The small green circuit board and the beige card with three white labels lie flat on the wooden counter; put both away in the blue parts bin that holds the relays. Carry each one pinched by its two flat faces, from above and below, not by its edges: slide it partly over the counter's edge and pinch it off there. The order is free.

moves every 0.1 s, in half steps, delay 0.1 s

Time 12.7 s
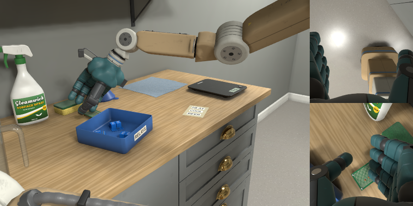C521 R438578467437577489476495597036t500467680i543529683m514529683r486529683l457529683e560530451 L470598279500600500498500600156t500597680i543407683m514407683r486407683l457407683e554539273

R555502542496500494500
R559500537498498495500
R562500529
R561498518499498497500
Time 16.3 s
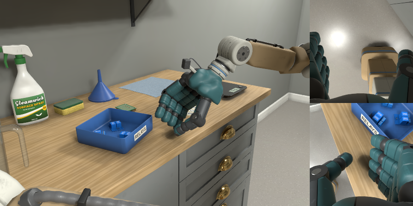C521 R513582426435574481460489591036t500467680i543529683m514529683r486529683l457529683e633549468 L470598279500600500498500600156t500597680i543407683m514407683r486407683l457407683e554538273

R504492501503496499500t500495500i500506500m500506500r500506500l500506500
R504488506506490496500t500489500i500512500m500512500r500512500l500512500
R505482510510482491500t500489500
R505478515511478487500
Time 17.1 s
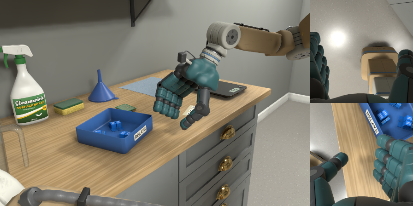C521 R515577431449583478439484578058t500457680i543541683m514541683r486541683l457541683e624535479 L470598279500600500498500600156t500597680i543407683m514407683r486407683l457407683e553538273

R501474522516472485500
R493478530517472483500
R480482542517472483500
R468486552516472485500
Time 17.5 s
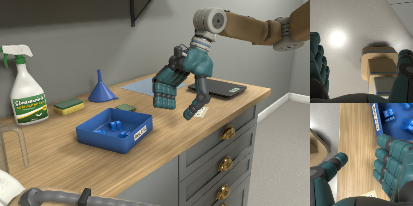C521 R515572436465591479422484561059t500456680i543541683m514541683r486541683l457541683e613529482 L470598279500600500498500600156t500597680i543407683m514407683r486407683l457407683e554538273

R456490561516472487500
R451496563516476487500
R449498564516478487500
R449498564515478488500
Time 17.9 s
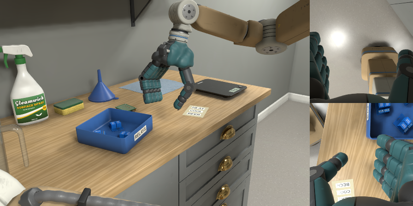C521 R506571450479596484410488542059t500456680i543541683m514541683r486541683l457541683e598531477 L470598279500600500498500600156t500597680i543407683m514407683r486407683l457407683e554539273

R449498562515478488500
R450498560515480488500
R451500559516480491500
R453504557515482493500
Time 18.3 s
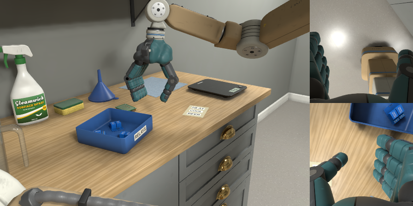C521 R494571464491599490404494526059t500456680i543541683m514541683r486541683l457541683e580530469 L470598279500600500498500600156t500597680i543407683m514407683r486407683l457407683e554539273

R457510554514484492500
R459516549513486494500
R463524542510490495500
R468532535509494499500
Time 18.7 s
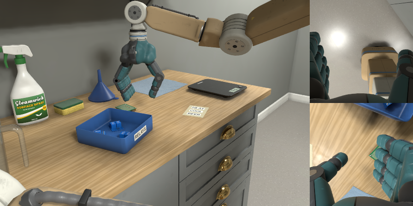C521 R484573477499600496401500513059t500456680i543541683m514541683r486541683l457541683e565525460 L470598279500600500498500600156t500597680i543407683m514407683r486407683l457407683e554539273

R476532525508496501500
R486524516
R495512509
R501504503
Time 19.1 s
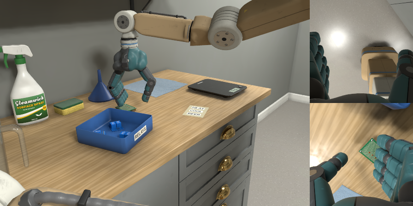C521 R478580483501600499400501509059t500456680i543541683m514541683r486541683l457541683e556519454 L470598279500600500498500600156t500597680i543407683m514407683r486407683l457407683e554539273

hold
hold
hold
R507502498
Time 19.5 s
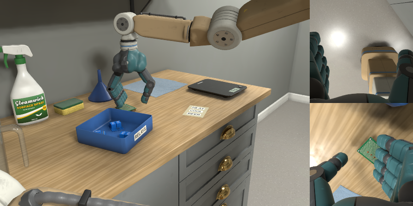C521 R477581484500600500400500510059t500456680i543541683m514541683r486541683l457541683e556519454 L471598279500600500498500600156t500597680i543407683m514407683r486407683l457407683e554539273

R511512504
R511518506
R509518503
R506514496500500500500
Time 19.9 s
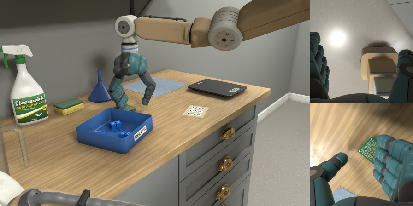C521 R478584485500600500400500510059t500456680i543541683m514541683r486541683l457541683e556520454 L470598279500600500498500600156t500597680i543407683m514407683r486407683l457407683e554539273

R508512496
R508510496
R508506496
R510504495m500502501r500502501
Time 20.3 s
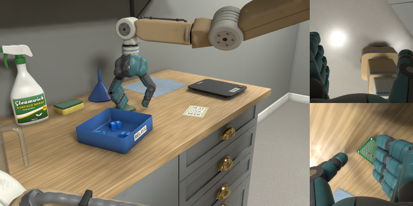C521 R478585485499600500400499509058t500456680i543540683m514540683r486540683l457540683e556520454 L471598279500600500498500600156t500597680i543407683m514407683r486407683l457407683e554539273

R511502493
R514502492
R516500491m500502501r500502501
R519500488499500497500m500502501r500502501
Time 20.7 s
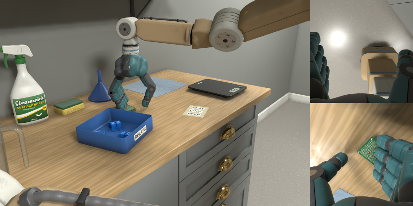C521 R478585485499600501400499510059t500456680i543541683m514541683r486541683l457541683e557521454 L470598279500600500498500600156t500597680i543407683m514407683r486407683l457407683e554539273

R521500489
R526500488
R526500486
R527500484499498497500m500501500r500501500
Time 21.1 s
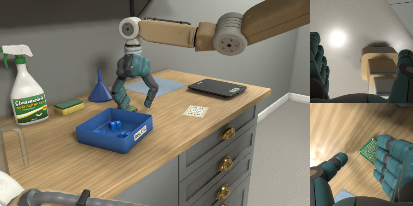C521 R481585483499600501400499509060t500456680i543542684m514542684r486542684l457542684e561525456 L470598279500600500498500600156t500597680i543407683m514407683r486407683l457407683e554539273

R530500483
R530500483
R530500483
R530502483m500500501
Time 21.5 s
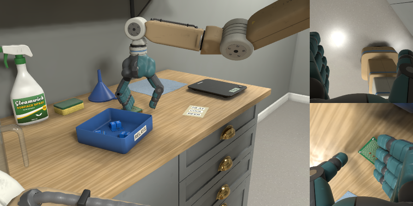C521 R486585480499600501400499508060t500456680i543542684m514542684r486542684l457542684e567529459 L470598279500600500498500600156t500597680i543407683m514407683r486407683l457407683e554539273

R532500482499498497500m500499500r500499500
R532500482
R532500482
R535500481499500497500
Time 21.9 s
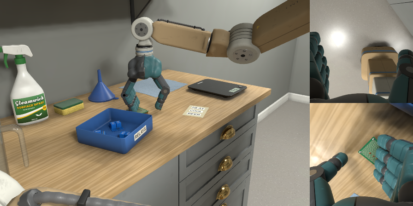C521 R491585477499600501400499507060t500456680i543542684m514542684r486542684l457542684e573533462 L470598279500600500498500600156t500597680i543407683m514407683r486407683l457407683e554539273

R535500479499498497500
R535500479
R535502479m500499500l500499500
R538500478499498497500r500499500
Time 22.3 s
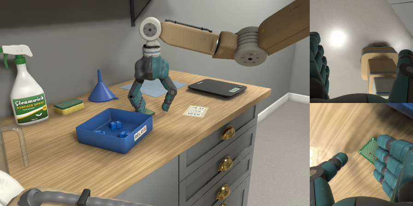C521 R497585473499600501400499506060t500456680i543542684m514542684r486542684l457542684e580536464 L470598279500600500498500600156t500597680i543407683m514407683r486407683l457407683e554539273

R541500477
R541500477499498497500
R541500477
R541502475499498497500m500498500r500499500
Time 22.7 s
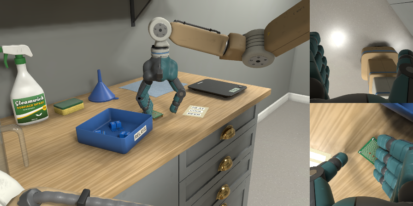C521 R504585468499600501400499504060t500456680i543542684m514542684r486542684l457542684e587538467 L470598279500600500498500600156t500597680i543407683m514407683r486407683l457407683e554539273

R543502475
R543500475497498497500r500498500
R546500474
R546500474499498497500
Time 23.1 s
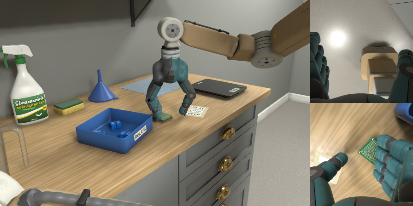C521 R512585463499600500400499503059t500456680i543542684m514542684r486542684l457542684e594540470 L470598279500600500498500600156t500597680i543407683m514407683r486407683l457407683e554539273

R546500472m500499500
R546500472499498497500m500499500
R547500470m500499500
R549500471499498497500m500499500
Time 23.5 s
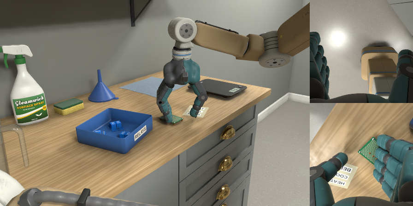C521 R520586458499600501400499501059t500456680i543541684m514541684r486541684l457541684e602540472 L470598279500600500498500600156t500597680i543407683m514407683r486407683l457407683e554538273

R549500471499496497500m500499500
R550500469m500499500
R550500469m500499500
R549500471500498496500m500499500
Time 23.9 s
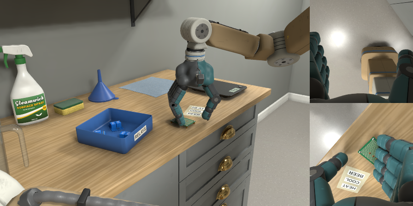C521 R531586451498600501400498499059t500456680i543541684m514541684r486541684l457541684e609540474 L470598279500600500498500600156t500597680i543407683m514407683r486407683l457407683e554538273

R549500471m500499500
R546500472499498497500m500500499
R543500475499498497500m500500499
R535500481499498497500m500501500
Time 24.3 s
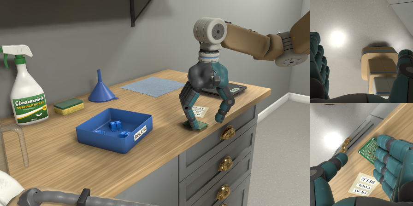C521 R539586445499600501400499498059t500456680i543541684m514541684r486541684l457541684e616541475 L470598279500600500498500600156t500597680i543407683m514407683r486407683l457407683e553538273

R524498487m500501500
R517498494
R510500495
R505500498r500499500
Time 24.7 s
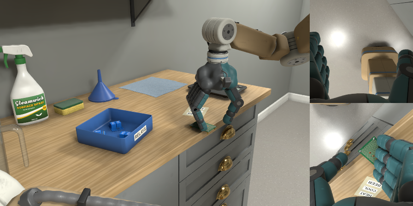C521 R545586442499600500400499496059t500456680i543541683m514541683r486541683l457541683e619541475 L470598279500600500498500600156t500597680i543407683m514407683r486407683l457407683e553538273

hold
hold
R505498498
R508500496
R508500495
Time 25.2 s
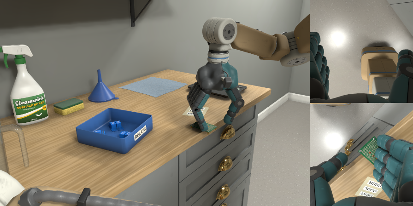C521 R545586442499600500400499496059t500456680i543541683m514541683r486541683l457541683e619541475 L470598279500600500498500600156t500597680i543407683m514407683r486407683l457407683e553538273

hold
hold
Rr500500501
hold
R503490499499500502500t500506500i500495500m500495500r500494500l500495500
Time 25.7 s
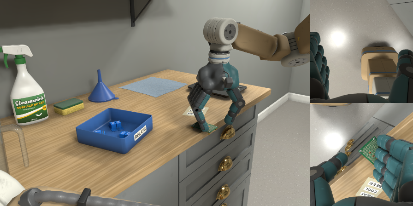C521 R546586441499600500400499496059t500456680i543541683m514541683r486541683l457541683e619541475 L470598279500600500498500600156t500597680i543407683m514407683r486407683l457407683e553538273

R504480500500500506500t500511500i500489500m500489500r500489500l500489500
R507480498500500513500t500503500i500499500m500499500r500499500l500499500
R508492496501502522500t500511497i500496499m500496499r500496499l500496499
R508500495500502530500t500503500i500497500m500497500r500497500l500497500
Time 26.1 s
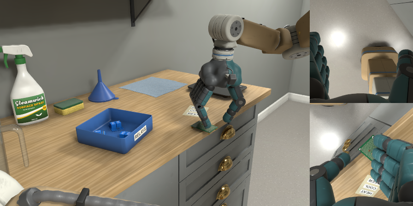C521 R546584441492600500400492496047t500462680i543535683m514535683r486535683l457535683e622536479 L470598279500600500498500600156t500597680i543407683m514407683r486407683l457407683e553538273

R509502493498502533500t500505500
R508504495500502534500i500496500m500496500r500496500l500496500
R507504494500504534500t500502500i500499500m500499500r500499500l500499500
R507504492499504536500t500510497i500496499m500496499r500496499l500496499
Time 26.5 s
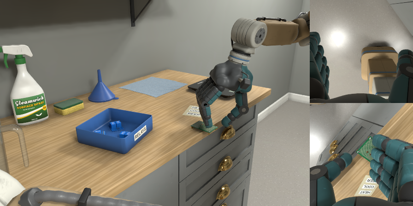C521 R547585440472596501404472497040t500466680i543532683m514532683r486532683l457532683e636525484 L471598279500600500498500600156t500597680i543407683m514407683r486407683l457407683e553538273

R507504492499502536500t500501500i500499500m500499500r500499500l500499500
R509504493499502536500t500507498i500497499m500497499r500497499l500497499
R508504495500502534500t500497502i500499501m500499501r500499501l500499501
R508506495502502535500
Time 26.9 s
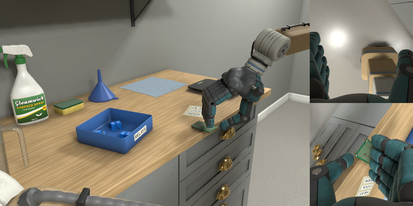C521 R547587438445584501416445500033t500471679i543530683m514530683r486530683l457530683e653524481 L471598279500600500498500600156t500597680i543407683m514407683r486407683l457407683e553538273

R507506492502504535500i500500501m500500501r500500501l500500501
R507506492500504534500t500498501
R507508492500502534500t500499500
R507508494500502534500
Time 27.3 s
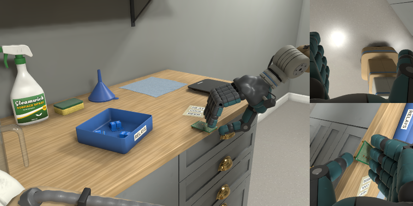C521 R547588436428569502431428501035t500468681i543529684m514529684r486529684l457529684e673535463 L471598279500600500498500600156t500597680i543407683m514407683r486407683l457407683e553538273

R507508494501504532500
R507508494502502530500
R505506491500502528500
R503504492500502523500
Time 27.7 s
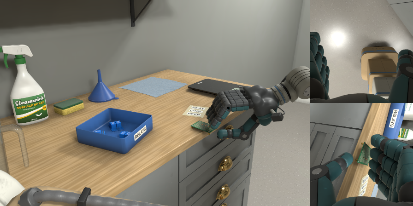C521 R548590435412547504453412501035t500468680i543529684m514529684r486529684l457529684e687542440 L471598279500600500498500600156t500597680i543407683m514407683r486407683l457407683e553538273

R504502495500502517500
hold
R503498499499500504500
hold
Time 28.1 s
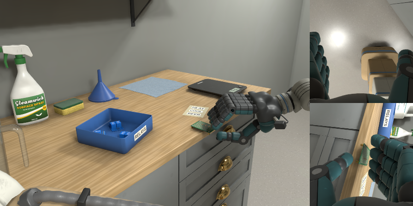C521 R548591434408538505462408502035t500468680i543529684m514529684r486529684l457529684e690544429 L471598279500600500498500600156t500597680i543407683m514407683r486407683l457407683e553538274

hold
hold
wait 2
R499498497
R496500499
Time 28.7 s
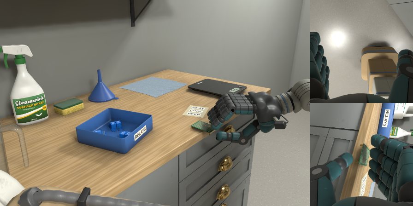C521 R548591434407537504463407502035t500468680i543529684m514529684r486529684l457529684e690544429 L471598279500600500498500600156t500597680i543407683m514407683r486407683l457407683e553538274

hold
hold
hold
R490498498t500504500i500496500m500496500r500496500l500496500
